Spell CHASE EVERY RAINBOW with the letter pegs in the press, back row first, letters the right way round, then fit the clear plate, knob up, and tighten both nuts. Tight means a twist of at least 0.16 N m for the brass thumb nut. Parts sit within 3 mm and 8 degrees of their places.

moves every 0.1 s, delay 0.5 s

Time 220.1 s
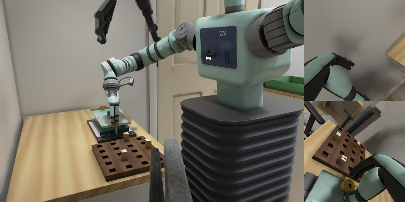C515 R469574459500600500510500400034t508513605i518558605m504559605e483529551 L492501357500600500592500540081t513510603i518411604m503410605e580477335

R475500492m499491498
R496500484i499493499m499497499
R517498485i500498500m499500500
R533497495m500501500
R533498507e509504512
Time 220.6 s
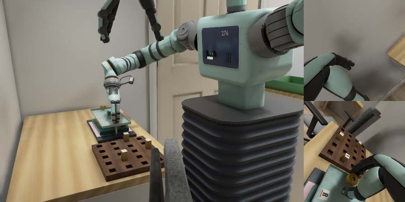C515 R465574463500600500511500401032t513520605i519565606m504563606e485527556 L493501356500600500591500540081t513510603i518411604m503410605e580477335

R524498518500500500500t507506500
R504499519
R483500510
R471500501
R465500497
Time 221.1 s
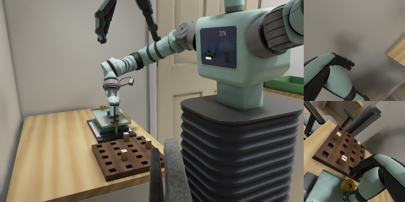C515 R469575459500600500510500400033t508514605i518559605m503559605e483529552 L492501357500600500592500540081t513510603i518411604m503410605e580477335

R475500492m499492499
R496499485i499493499m500497500
R517498486i500498500m500499500
R533498494m500501500
R533498507i500501500m500501500
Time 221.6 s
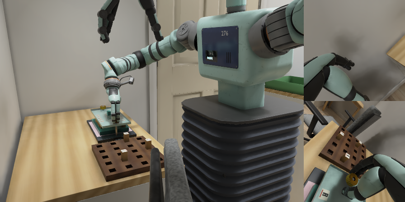C515 R465574463500600500511500401032t513520605i519565606m504563606e485528556 L493501356500600500591500540081t513510603i518411604m503410605e580477335

R523498518
R503499518
R483499510
R472499502
R466500497m499494499
